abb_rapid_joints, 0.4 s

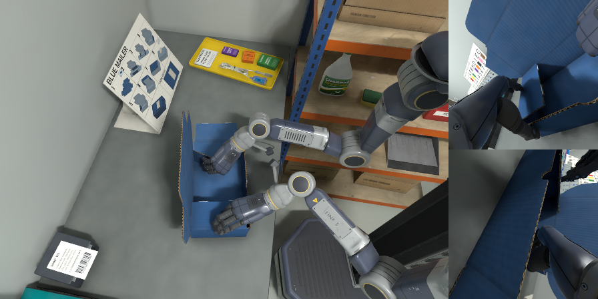R joints 8 14 4 81 29 -56 -105, 570 -242 825, 57 -34 -75, 38 92 -12, 0, tips 9 38 124, 20 50 125, 3 49 123, -12 48 121, -27 48 109. L joints -37 20 -16 78 -51 -78 61, 504 -21 879, 33 24 -91, -92 -13 -37, 96, tips 17 11 122, 18 -95 127, 4 -106 125, -13 -107 122, -28 -104 102. Torso joints 635. Base. Camera 549 269 1760, -2 -52 -85, -100 3 1
T_ROB_R: MoveAbsJ [8.1,13.7,4.3,80.8,29.3,-56.4,-104.5], vmax, fine, tool0;
T_ROB_R: g_MoveTo 0.0;
T_ROB_R: Set_thumb [9.4,37.6,123.9];
T_ROB_R: Set_index [19.9,50.1,125.4];
T_ROB_R: Set_middle [3.2,49.3,123.3];
T_ROB_R: Set_ring [-12.4,48.1,121.0];
T_ROB_R: Set_little [-27.2,47.6,108.6];
T_ROB_L: MoveAbsJ [-36.8,20.3,-15.5,78.4,-50.6,-77.6,60.7], vmax, fine, tool0;
T_ROB_L: g_MoveTo 96.0;
T_ROB_L: Set_thumb [16.9,11.4,122.4];
T_ROB_L: Set_index [18.3,-95.0,126.8];
T_ROB_L: Set_middle [3.8,-106.3,125.3];
T_ROB_L: Set_ring [-12.9,-107.3,122.0];
T_ROB_L: Set_little [-28.1,-104.4,102.2];
Set_torso [634.6];
Set_base [0.0,0.0,0.0];

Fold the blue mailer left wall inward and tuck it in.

T_ROB_R: MoveAbsJ [8.2,14.0,4.2,79.0,29.5,-56.6,-105.0], vmax, fine, tool0;
T_ROB_R: Set_thumb [18.7,73.7,106.0];
T_ROB_R: Set_index [19.2,30.0,115.4];
T_ROB_R: Set_middle [5.1,42.7,120.0];
T_ROB_R: Set_ring [-11.8,45.0,119.5];
T_ROB_R: Set_little [-27.0,47.5,108.5];
T_ROB_L: MoveAbsJ [-37.3,25.5,-14.3,71.9,-46.3,-81.1,56.5], vmax, fine, tool0;
T_ROB_L: g_MoveTo 82.9;
T_ROB_L: Set_thumb [18.7,8.6,123.0];
T_ROB_L: Set_index [24.3,-92.9,126.8];
T_ROB_L: Set_middle [3.8,-106.2,125.3];
T_ROB_L: Set_little [-28.2,-104.1,102.8];
Set_torso [633.4];
Set_base [0.1,0.0,0.0];
